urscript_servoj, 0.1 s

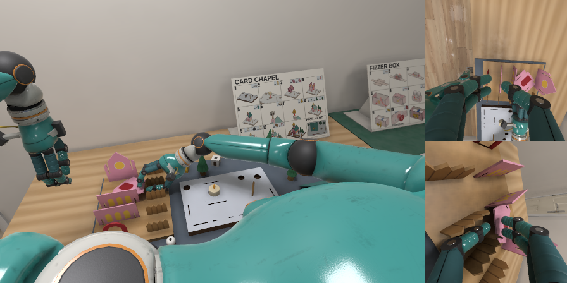R joints 76 6 -62 50 104 -41 -42, 512 252 877, 3 83 -56, 23 54 81, 18, tips 0 -18 146, 12 17 146, -12 17 147. L joints 104 98 -87 108 -72 90 31, 396 404 1067, 0 0 -100, 100 0 0, 16, tips 0 17 146, 12 -16 147, -12 -16 147. Torso joints 479. Base. Camera -69 156 1429, 80 -18 -58, -24 -97 -3
servoj([1.3346, 0.1015, -1.0896, 0.8711, 1.8222, -0.7135, -0.7345]) # right
rq_move(219) # right
set_thumb([0.000, -0.018, 0.146]) # right
set_index([0.012, 0.017, 0.146]) # right
set_middle([-0.012, 0.017, 0.147]) # right
servoj([1.8188, 1.7173, -1.5124, 1.8777, -1.2554, 1.5647, 0.5332]) # left
rq_move(223) # left
set_thumb([0.000, 0.017, 0.146]) # left
set_index([0.012, -0.016, 0.147]) # left
set_middle([-0.012, -0.016, 0.147]) # left
set_torso([0.479])
set_base([0.000, 0.000, 0.0000])

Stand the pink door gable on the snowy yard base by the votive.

servoj([1.3441, 0.0657, -1.0784, 0.8182, 1.8269, -0.7176, -0.7574]) # right
set_index([0.012, 0.017, 0.147]) # right
set_middle([-0.012, 0.018, 0.146]) # right
rq_move(222) # left
set_thumb([0.000, 0.018, 0.146]) # left
